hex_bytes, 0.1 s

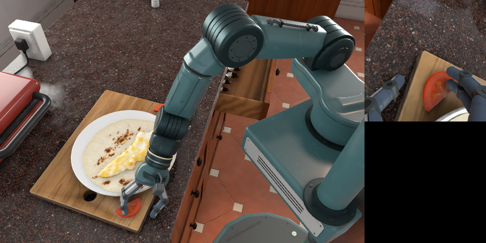R -101 692 325, -34 76 -55, -90 -43 -4, 54, tips 0 -35 122, 10 34 123, -10 34 123. Camera 720, 0 75 66, 100 0 0

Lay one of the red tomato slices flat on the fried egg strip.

7F880E8098317E9820780800800800800800800800800800
